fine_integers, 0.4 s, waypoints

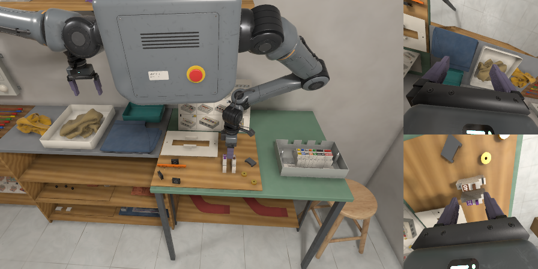R 171 -197 113, 0 0 -100, -99 12 0, 58. L 310 437 378, 0 0 -100, 0 100 0, 94. Base. Camera -668 -65 926, 77 0 -64, -2 -100 -3
17108,-19710,11321,-20862,23481,50,5815,30992,43659,37808,8,-31414,-37,9400,0,0,0

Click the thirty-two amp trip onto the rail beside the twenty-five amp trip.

16880,-17951,11321,-21129,23228,-188,5815,30990,43579,37770,7,-31417,-3,9400,13,41,1
